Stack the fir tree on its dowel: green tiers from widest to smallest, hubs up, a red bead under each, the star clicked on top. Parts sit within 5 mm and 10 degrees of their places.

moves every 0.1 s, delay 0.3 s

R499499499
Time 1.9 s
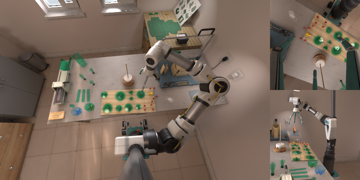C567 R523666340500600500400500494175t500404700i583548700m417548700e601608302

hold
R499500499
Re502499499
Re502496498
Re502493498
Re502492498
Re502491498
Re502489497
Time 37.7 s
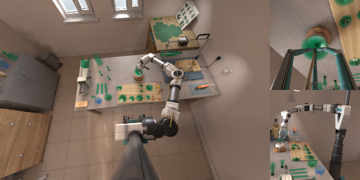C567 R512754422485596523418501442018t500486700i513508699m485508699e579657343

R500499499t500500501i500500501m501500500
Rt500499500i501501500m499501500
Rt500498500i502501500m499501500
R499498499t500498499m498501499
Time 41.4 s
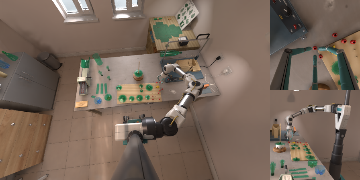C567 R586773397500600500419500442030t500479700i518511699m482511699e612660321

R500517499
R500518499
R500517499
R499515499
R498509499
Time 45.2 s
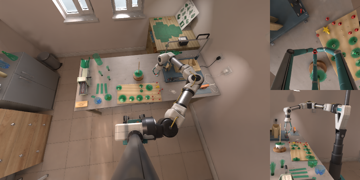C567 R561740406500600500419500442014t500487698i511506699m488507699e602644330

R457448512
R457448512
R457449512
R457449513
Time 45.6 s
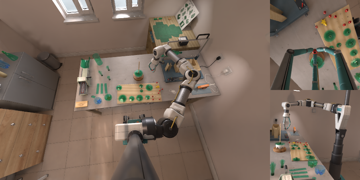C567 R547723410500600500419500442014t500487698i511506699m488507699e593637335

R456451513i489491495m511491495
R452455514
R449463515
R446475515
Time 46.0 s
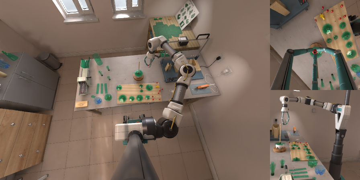C567 R533706415500600500419500442014t500487698i511506699m488507699e580631340

R448487515
R460502511
R474512507
R488512503
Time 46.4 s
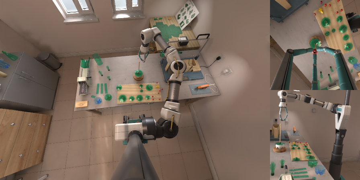C567 R517694421500600500419500442014t500487698i511506699m488506699e561628345

R496507500
hold
hold
hold
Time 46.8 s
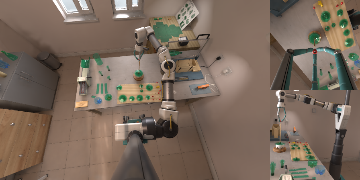C567 R509697424500600500419500442014t500487698i511506699m488506699e555631346

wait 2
R500500498
R501501497
R503502497
R504503497
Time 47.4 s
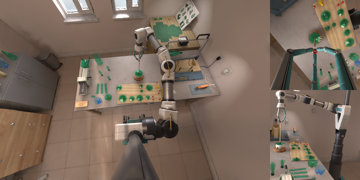C567 R509698424500600500419500442014t500487698i511506699m488506699e555631346

R505503496
R504504496
R503504496
R502504497
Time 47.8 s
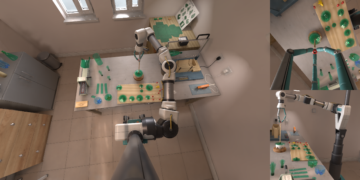C567 R510699423500600500419500442014t500487698i511506699m488506699e557631346

R501505497
R500505498
R500506498
R499506498
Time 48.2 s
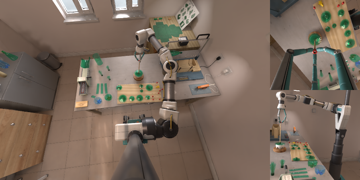C567 R511701423500600500419500442014t500487698i511506699m488506699e559632346

R499505498
hold
hold
hold
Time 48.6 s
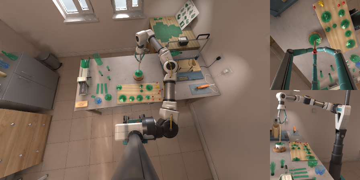C567 R511703422500600500419500442014t500487698i511506699m488506699e559633346

R500510498503500501500t500509498i490491496m510492496
R500522497506500503500t500508498i491492496m508493497e523506497
R502536496509500506500t500507498i492492496m508494497
R502543495510500507500i493494497m507495497
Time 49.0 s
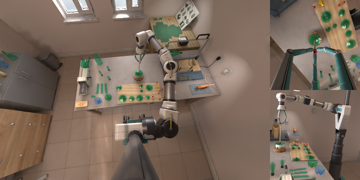C567 R511704423500600501419500442014t500487699i511506699m488506699e560633346

R502547495511500508500t500507498
R501549495511500508500i494494497m506495497
R501549495511500508500
R501549495510500507500i494495498
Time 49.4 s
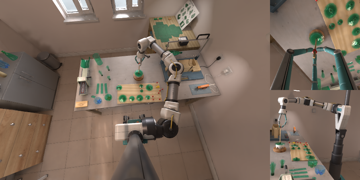C567 R511717422493599512418501442014t500486699i511505699m487506699e573637344

R500549496
R499549497i494499498m509495497
R498549498i495500499
R498548498m509496497
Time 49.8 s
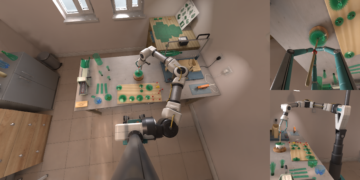C567 R511734422485596523418501442014t500487699i511503698m485506699e582645342

R498543498
R499535498m510496497
R498522498
Rt500504499i496500499m507497498
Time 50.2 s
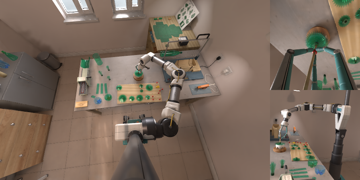C567 R511749422485596523418501442014t500487699i511503698m485506699e581652342

R498500498t500501500i499500500m502499499
R498496499t500499500i501500500m499500500
Rt500499500i501501500m499501500
Rt500498500i502501500m498501500
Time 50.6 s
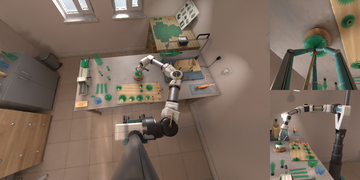C567 R511757422485596523418501442014t500487699i511504698m485506699e579657342

Rt500498500i502502500m498501500
Rt500494500i505504500m496503500
Ri505505501m498503500
Rt500496500
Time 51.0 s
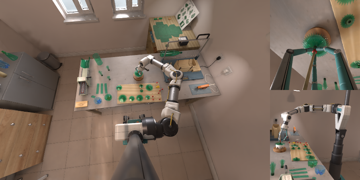C567 R511756422485596523418501442019t500484699i513505699m483507699e579657343

R500498498i502503500
R500491497t500499500i501502500m500501500
R501482494e507490498
R501479481e515484495
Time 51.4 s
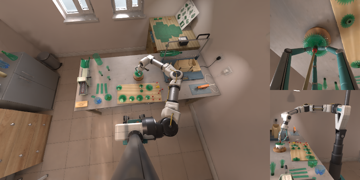C567 R511756422485596524418501442029t500479699i518510699m481510699e579657342

R500483463e523481491
R493490449499500499500e521481491
R483496443497500498500
R471502443495500497500
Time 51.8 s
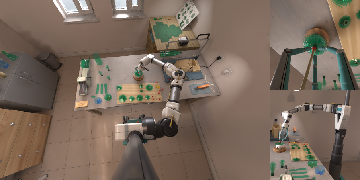C567 R512751417485596524418501442030t500478699i518511699m481510699e584652341

R463506445494500497500
R459508447494500496500
R458508448494500496500
R457508448494500496500
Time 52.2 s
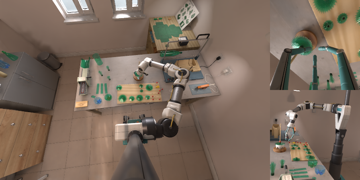C567 R504751398487597520418501442030t500478699i518511699m481511699e584647341

R457509449494500496500
R458509449494500496500e464502510
R457509448494500496500e462503509
R458509448494500496500e460504508
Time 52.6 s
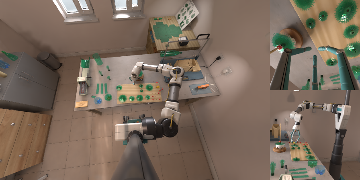C567 R492754383491599515418501442030t500478699i518511699m481511699e577647344

R457509448494500497500e457507507
R458510448494500496500
R458510449494500496500
R460514451495500497500
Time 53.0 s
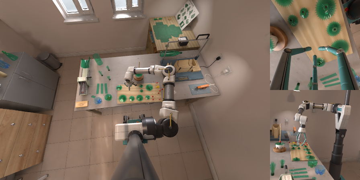C567 R476758364496600507418501442030t500478699i518511699m481511699e560648348

R464519453496500498500
R471522461
R479521470
R488515482
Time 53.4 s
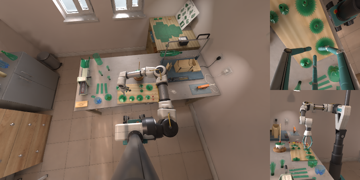C567 R464762347500600501418500442030t500478699i518511699m481511699e544652349

hold
hold
hold
hold
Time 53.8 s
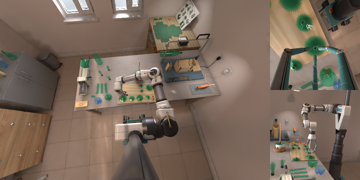C567 R459768339500600500418500442030t500478699i518511699m481511699e538656348

R499499499
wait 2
R499506499
R499513500
R499519500
R498520500
R498519499
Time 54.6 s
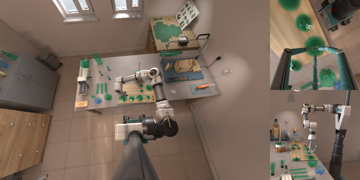C567 R459769339500600500418500442030t500478699i518511699m481511699e538657348

R499517499
R500511498
hold
R499501499
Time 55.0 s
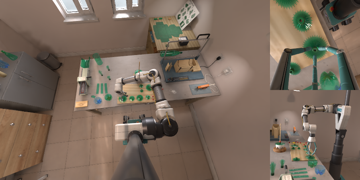C567 R458776339500600500418500442030t500478699i518511699m481511699e537662348

Rt500502500i498499500m502499500
Rt500504500i496498500m504498500
Rt500504500
Rt500504500i496498500m504498500
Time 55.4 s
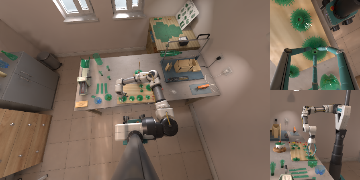C567 R458778339500600500418500442030t500479699i518511699m481510699e536663348

Rt500504500i496498500m504498500
Rt500504500i496498500m504498500
Rt500499500i496497500m504498500
Rt500502499i498498499m503498499
Rt500507498i493495497m508496497
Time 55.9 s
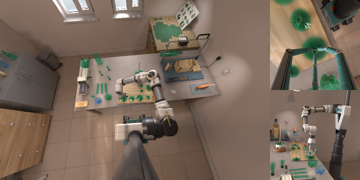C567 R458778339500600500418500442020t500484700i514508700m486508700e536663348

Rt500512496i488493495m513493495
Rt500512496i486493495m513493495
Rm513492495
Ri487492495
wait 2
R499489499
R500477500
R503460506
R507449511
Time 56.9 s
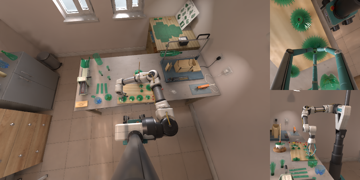C567 R458778339500600500418500442017t500485699i513508699m487507699e536663348

R513444522e523464503
R519446530
R523448536
R524450538
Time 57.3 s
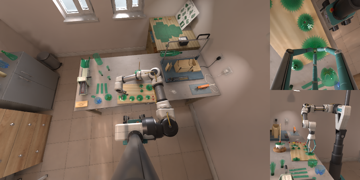C567 R461763343500600500418500442017t500485699i513508699m487507699e542653349

R524450539
R524450539
R524450538500499499500
R524450539
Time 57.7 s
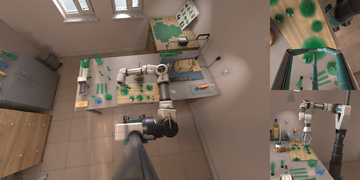C567 R469746356500600500418500442017t500485699i513508699m487507699e552644349

R524450539
R524450539
R524450538
R524450538
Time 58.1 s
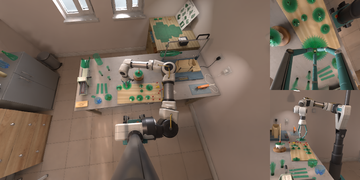C567 R476732367500600500419500442017t500485699i513508699m487507699e559638347

R524450538
R524451539
R525451540
R526454541
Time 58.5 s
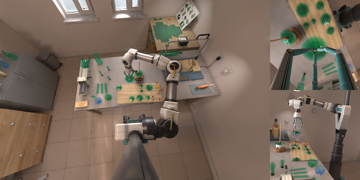C567 R486713382500600500419500442017t500485699i513508699m487507699e566630345

R528461545
R530471549
R532482553
R533491554
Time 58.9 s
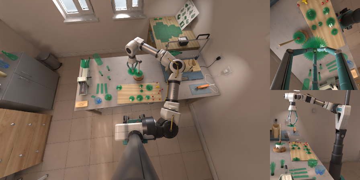C567 R495698397500600500419500442017t500485699i513508699m487507699e566626344

R532499550
R527505542
R519513528
R510518515
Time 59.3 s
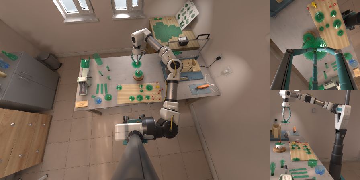C567 R506694415500600499419499442017t500485699i513508699m487507699e561627345

R504515505
R500508501
hold
hold
